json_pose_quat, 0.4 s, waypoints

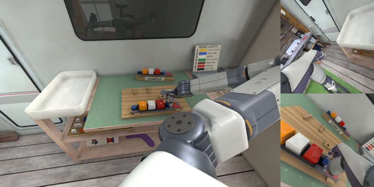R 203 -614 54, 1 -1 -100, 63 -78 1, 9, tips 10 30 124, 19 64 125, 7 45 70, -10 41 62, -21 41 56. L 625 2 258, 0 0 -100, -100 0 0, 96, tips 15 12 123, 21 -106 124, 4 -106 125, -13 -107 122, -28 -104 102. Base. Head -59 39. Camera 94 -74 552, 40 -67 -63, -86 -52 0
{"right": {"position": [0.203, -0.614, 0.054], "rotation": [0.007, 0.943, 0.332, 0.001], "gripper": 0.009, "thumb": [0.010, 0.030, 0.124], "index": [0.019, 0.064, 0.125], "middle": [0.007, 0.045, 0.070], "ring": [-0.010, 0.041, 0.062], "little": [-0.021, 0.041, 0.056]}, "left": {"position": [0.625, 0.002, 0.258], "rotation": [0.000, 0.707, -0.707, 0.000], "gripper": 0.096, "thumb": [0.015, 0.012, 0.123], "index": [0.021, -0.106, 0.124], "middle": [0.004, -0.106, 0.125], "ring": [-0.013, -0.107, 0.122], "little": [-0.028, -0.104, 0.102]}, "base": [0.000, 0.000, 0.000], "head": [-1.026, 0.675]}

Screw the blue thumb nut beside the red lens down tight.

{"right": {"position": [0.204, -0.612, 0.055], "rotation": [0.006, 0.941, 0.338, 0.001], "gripper": 0.014, "thumb": [0.017, 0.026, 0.124], "index": [0.015, 0.068, 0.125], "middle": [0.007, 0.045, 0.069]}}
